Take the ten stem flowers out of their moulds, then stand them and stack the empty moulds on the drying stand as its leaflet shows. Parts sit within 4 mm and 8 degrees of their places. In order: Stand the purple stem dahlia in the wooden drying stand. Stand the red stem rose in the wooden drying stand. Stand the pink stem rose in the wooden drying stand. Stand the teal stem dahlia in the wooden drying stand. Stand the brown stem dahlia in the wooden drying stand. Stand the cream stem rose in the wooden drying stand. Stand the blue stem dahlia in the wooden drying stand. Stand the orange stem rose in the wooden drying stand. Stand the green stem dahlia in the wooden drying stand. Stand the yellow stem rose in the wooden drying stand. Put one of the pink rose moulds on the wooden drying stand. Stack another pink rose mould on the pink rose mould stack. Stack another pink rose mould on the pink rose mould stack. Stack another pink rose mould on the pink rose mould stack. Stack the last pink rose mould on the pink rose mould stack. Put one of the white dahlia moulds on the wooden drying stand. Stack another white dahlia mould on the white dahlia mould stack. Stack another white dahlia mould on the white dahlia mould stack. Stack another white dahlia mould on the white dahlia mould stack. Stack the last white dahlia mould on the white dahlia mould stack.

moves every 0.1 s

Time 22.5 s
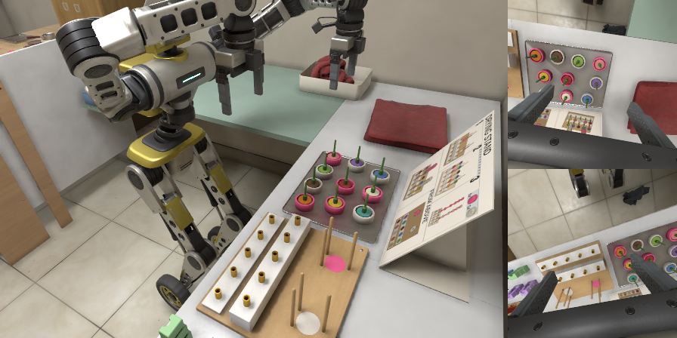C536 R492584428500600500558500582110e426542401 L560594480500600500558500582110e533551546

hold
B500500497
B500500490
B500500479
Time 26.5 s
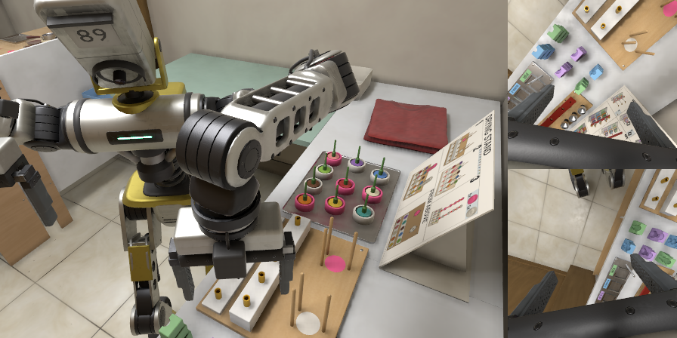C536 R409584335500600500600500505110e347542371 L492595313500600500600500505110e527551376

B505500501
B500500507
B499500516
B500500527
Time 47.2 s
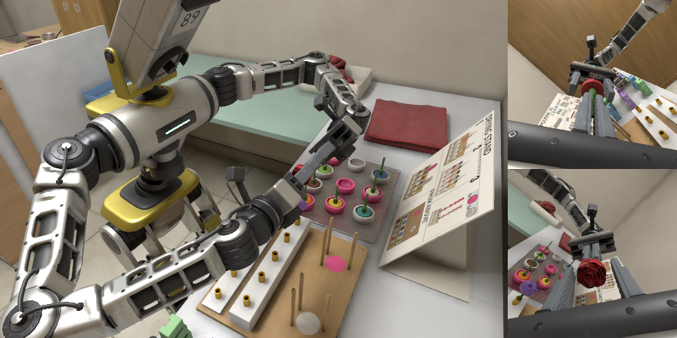C536 R522597380558500581546418467054e424609310 L525597384441500419455583533005e543591499

R500500500500500500481
hold
hold
hold
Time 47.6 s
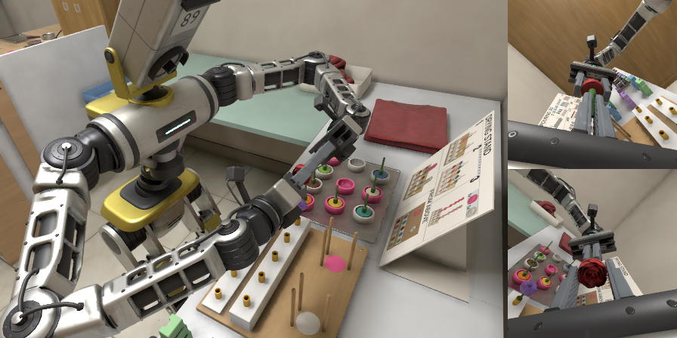C536 R522597381558500581546418467039e424609310 L525597384441500419455583533005e543591499

L500500500500500500521
R500499500500500500494
hold
hold
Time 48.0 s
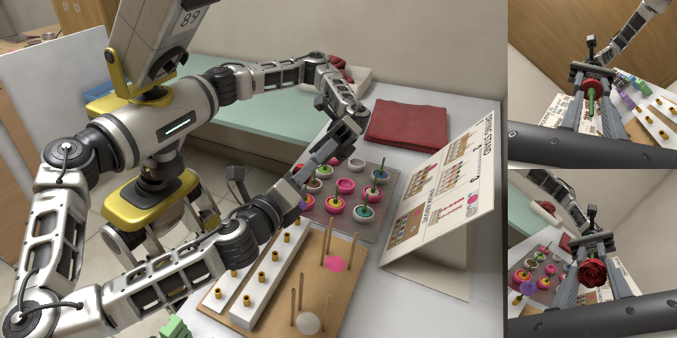C536 R522597380558500581546418467039e424609310 L525597384441500419455583533026e543591499

R497501496 L502500504
R492501488 L507500510
R489501489497500502500 L510502518502500499500
R490503500491500506500e492473493 L512507526506500497500
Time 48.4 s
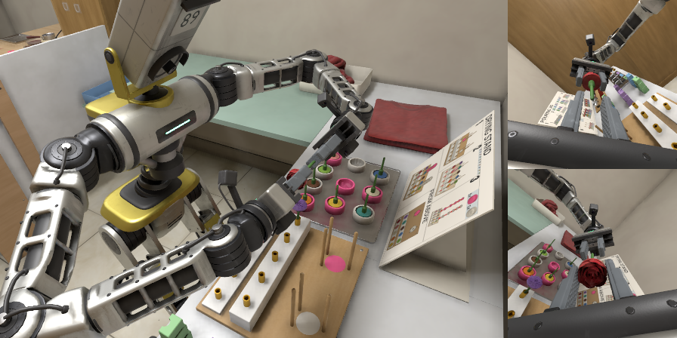C536 R519598377558504581548418470039e420608309 L528598390441503419456582535026e542591502

R493504511487500509500 L512511532510499494500
R495505516485500510500 L511513534513499492500
R496506516484500510500 L510514534514499492500
R496505516484500511500 L510515534514499492500
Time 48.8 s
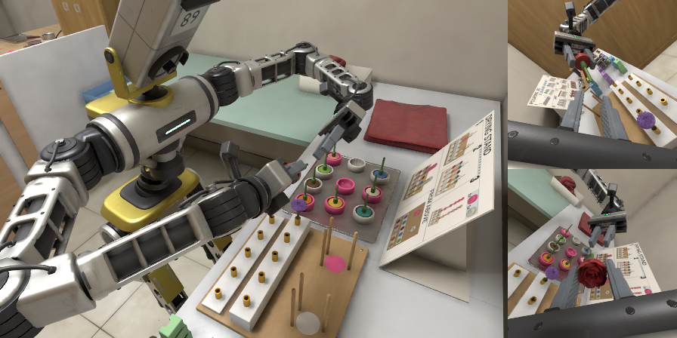C536 R517600384555531577561421488039e422590308 L534604404445525421465579550026e536588513

R495505517484500511500 L510515535514500491500
R495505516484500511500 L511515535515500491500
R495505516485500511500 L511515535515499492500
R495505515485500510500e516458518 L511514535514499491500
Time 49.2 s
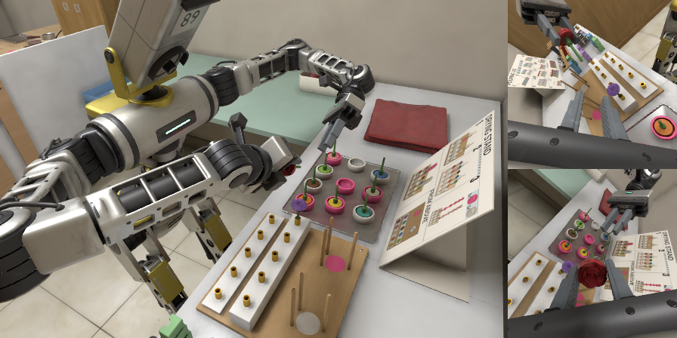C536 R515602391548557567574432505039e429571312 L539611420451549428474571566026e530588521

R494505515484500510500 L510514535514500491500
R494504515484500511500 L510514535515500492500
R495504515485500511500 L511514536515499492500
R494504515485500510500 L512514536514499491500
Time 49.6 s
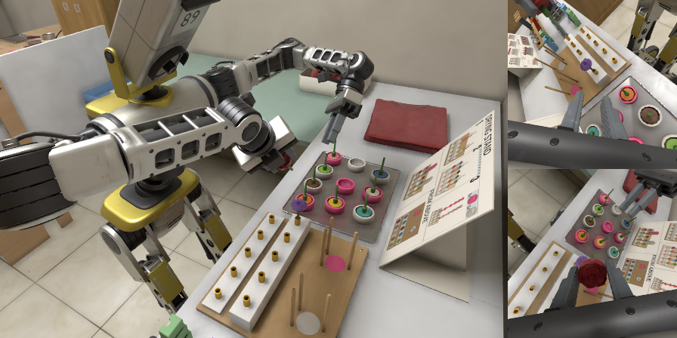C536 R513604398536578550584449519039e437555322 L544617436460570441483558580026e525589526

R493503515485500510500 L511514536514500491500
R494503515484500510500 L511513536514500491500
R494503515485500511500 L511513536515499492500
R494502514485500511500 L512513537515499492500
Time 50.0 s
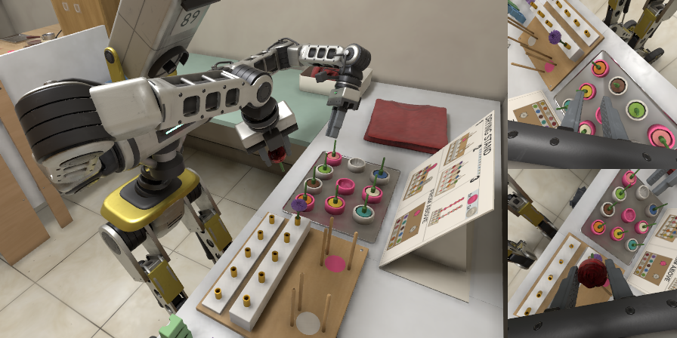C536 R510606403524591533590467528039e446544336 L549622450470584455488544589026e521590529

R494502514485500510500e517483539 L512513537514499491500
R494502514485500510500 L511513537514499491500
R493508514485499510500 L511512537514500491500
R494518513486499510500e511498521 L512512536515500492500e493507505
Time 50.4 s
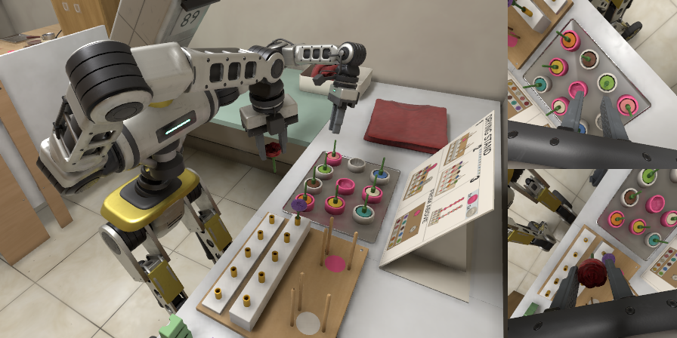C536 R507609410506599508594492534039e454539353 L556628468484596476492523597026e516592532

R496531510489500508500e520505530 L512512537515499492500
R498544505493500504500e518509521 L512512537514499491500
R500551502e516514510 L510518533513499492500
R500550500e516516505 L508525525510500494500
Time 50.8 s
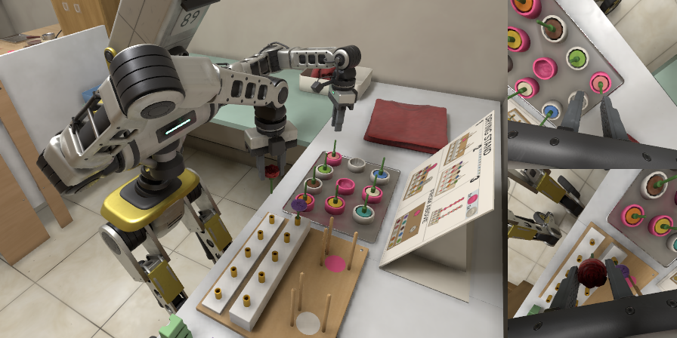C536 R507628412500600500594500534039e463543362 L561635483497600496493504600026e512595535

R500541500e513514504 L505527516507500496500
R499530500e510511504 L502523508
R500518500e506507503 L501514502
L500506500
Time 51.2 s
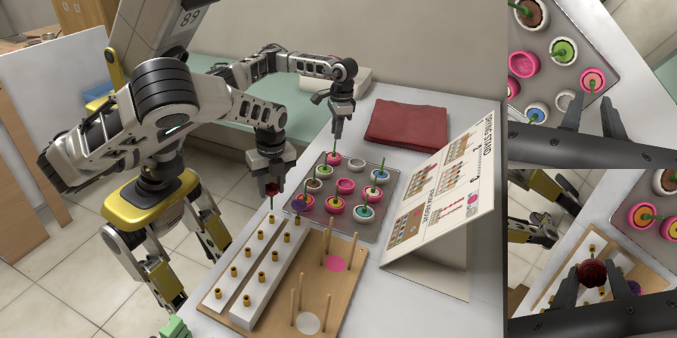C536 R506640412500600500594500534039e467548363 L562644487500600500493500600026e510596536

hold
hold
hold
hold
R500510500499500501500 L501507500
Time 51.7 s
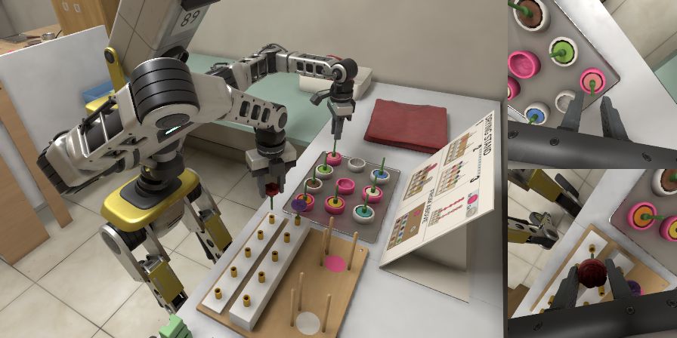C536 R507640412501600500594500534039e467548363 L562644486500600500493500600026e510596536

R500519500 L501516500
R500522500499500500500 L501524501
R500520500 L500527501
R500517500e508513499 L500522500
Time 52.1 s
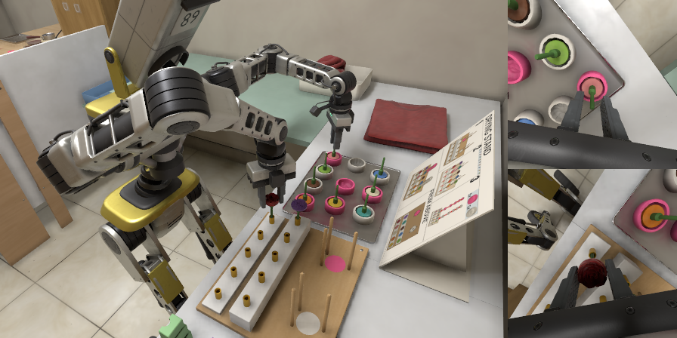C536 R506649412500600499594501534039e471552366 L562655487499600500493500600026e510595536

R500513500e507513496 L500514500
R500507500e504508497 L500507500
hold
R500502500
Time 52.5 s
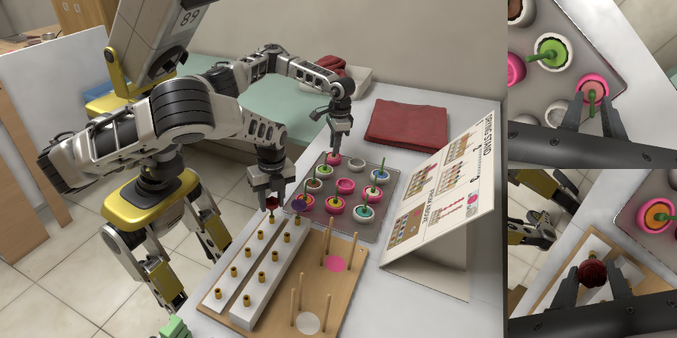C536 R507651412500600498594500534039e472556364 L562657487500600500493500600026e510595536

R500502500500500500515 L500500500500500500480
hold
hold
hold
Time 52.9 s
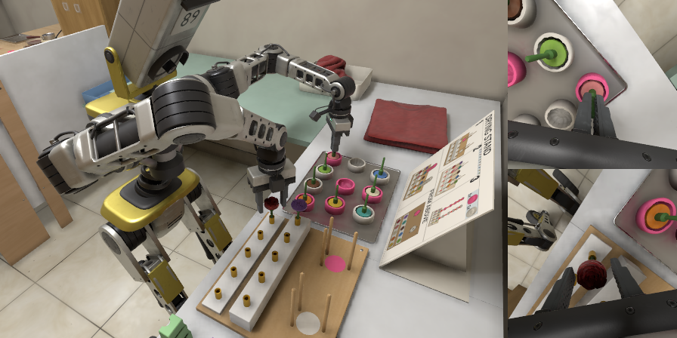C536 R507652412500600498594500534054e473556364 L562657487500600500493500600005e510595536

R500498500 L500498500
R500489500 L500490500500500500497
R500479500501500500500 L500480498499500501500
R502470498505500497500 L497469491495500503500
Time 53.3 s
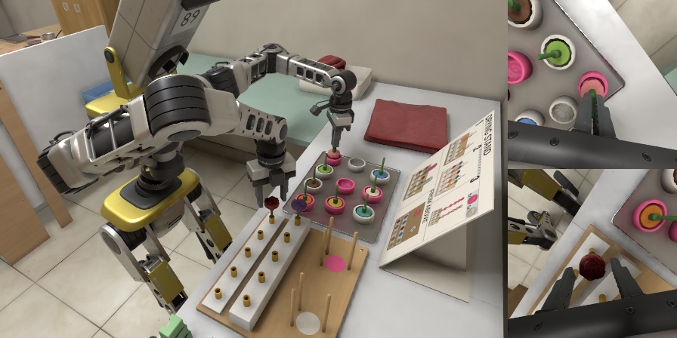C536 R507646412501600500594499534054e471554363 L562651486498600498492502600005e510595536

R503464497510500493500 L495462484490501506506
R504464495513500491500 L492460477487501508500
R505468493515500490500 L491463472485501510500
R506474491516500490500e475497462 L489469466484501510500
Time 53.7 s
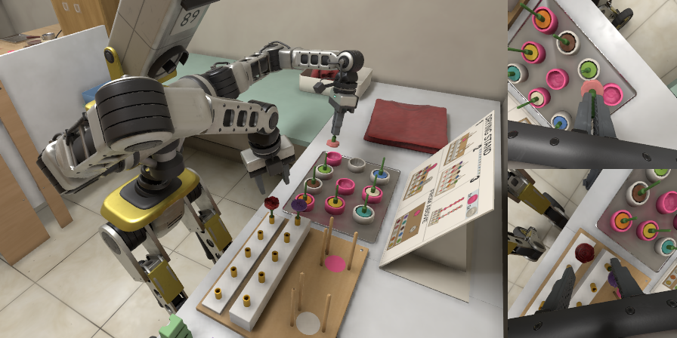C536 R509631410516597520592478532054e461548349 L558634475485596478492521597005e512594535

R507479489516500490500e475503463 L487476460484501510500
R507483487515500490500 L486481457484501510500
R507485485515500490500 L486483455484501509500
R507485485516500490500 L486484454484500509500
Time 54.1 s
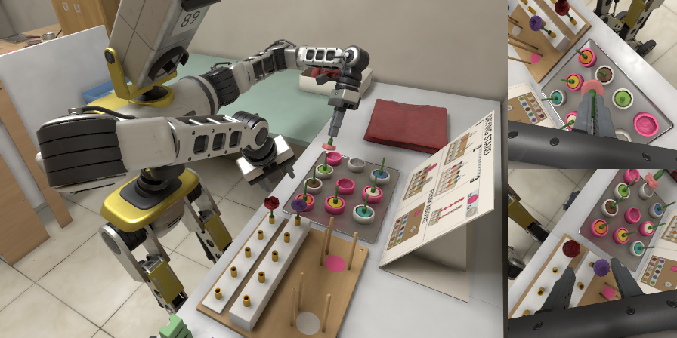C536 R511623404531586542587457524054e449552332 L551626456471585457489542590005e517592532

R507485485516500490500 L485484455484500510500
R507486485515500490500 L485483455484501510500
R507485485515500490500 L486483455484501509500
R506485485515500490500 L486483455484501509500
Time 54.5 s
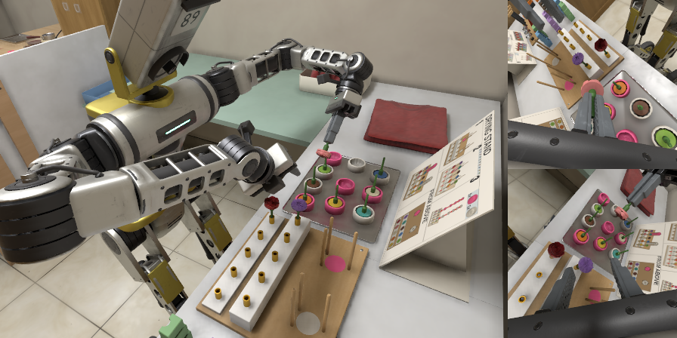C536 R514616397543568560578439512054e439564318 L544618436458567439482560578005e523590527

R506484484516500490500 L486482456484501510500
R506484484516500490500 L486482456483501510500e513493487
R507484484515500489500 L486482456483500509500e513492485
R506484484515500489500 L487482457484500509500
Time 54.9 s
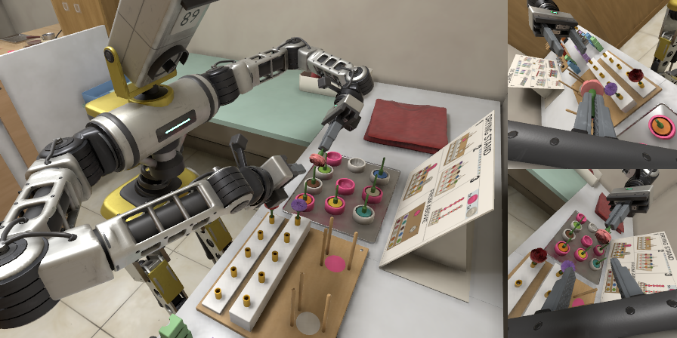C536 R517610391552547571568427499054e429580310 L538611419449546427474572564005e529587521

R505484483516500490500 L487482457484501509500
R506483483516500490500 L487481457484501510500
R506484483515500489500 L487481458484501510500
R505484484514500490500 L488483460485500509500
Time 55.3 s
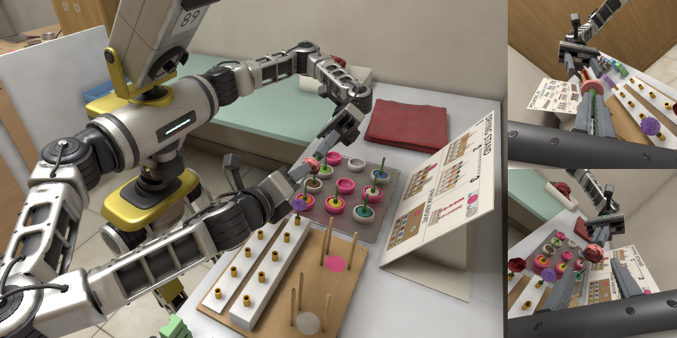C536 R519602383557520579556419480054e422599308 L531603400443520420463580547005e537587511

R504486485513499491500 L489484463486500508500
R503489488511500493500 L492487473489501506500e512503478
R502493492507500495500 L495492482493500504500e508503485
R501496497504500497500 L497495491496500502500e504503492
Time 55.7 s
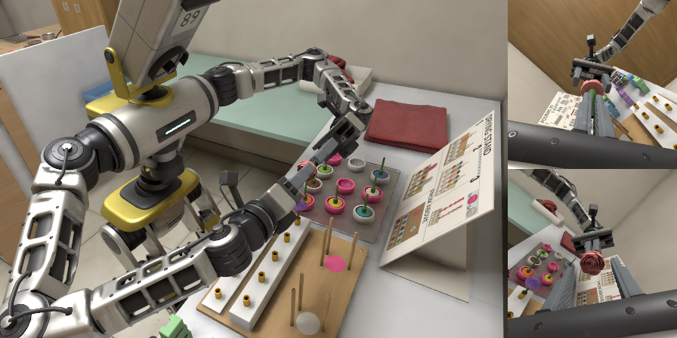C536 R520597377558500581546417467054e420610310 L527597387441500419454583533005e542589502

L499499498499500501500
hold
hold
R503500504 L497500497
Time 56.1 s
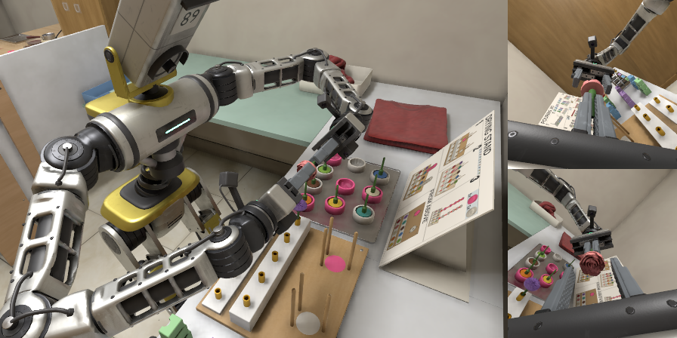C536 R520597377559499581546418467054e420611310 L527597387442500419454582533005e542589501

R506500508 L495500493
R506500508 L495500492
R504500506 L496500495
R502500503499500500500 L498500497
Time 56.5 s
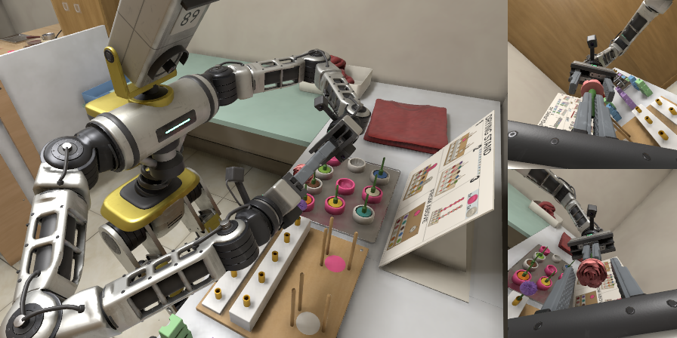C536 R522597381558500581546418467054e424611311 L525597384441500419454582533005e543589499

hold
L500500500
R500500500500500500481
hold
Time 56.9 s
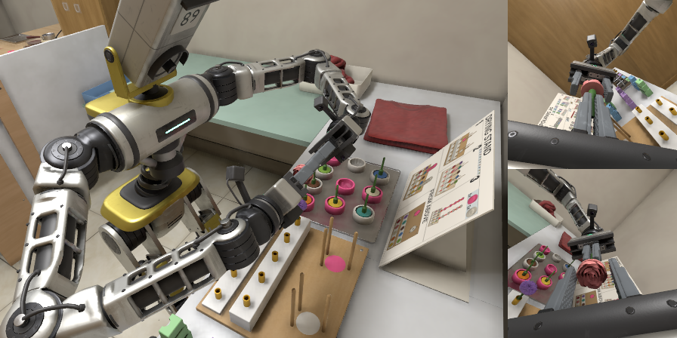C536 R523597381558500581546417467039e424610311 L525597384442500419454582533005e543589499

hold
hold
L499500500500500500521
R500499500500500500494
L500500500
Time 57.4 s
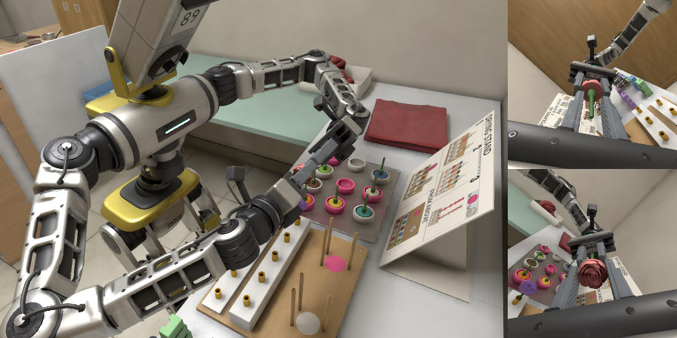C536 R523597380558500581546417467039e424610311 L525597384442500419454582533026e543589499

hold
R499501498 L501500501
R494501492 L505500507
R489500486499500501500e485495495 L509501513501500499500
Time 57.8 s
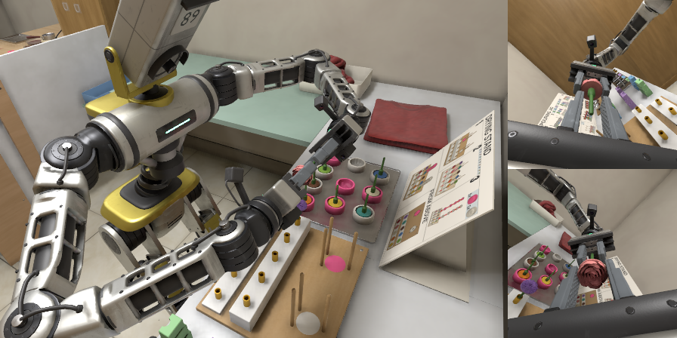C536 R522597380558500581546417467039e422610310 L525597384441500419454582533026e543590500

R488502492494500504500e488482493 L513504515504500497500
R490504502489500508500e495470493 L515508515508500495500
R492505508486500510500e499463494 L515512513511500493500
R492505510485500510500 L513515510513501491500
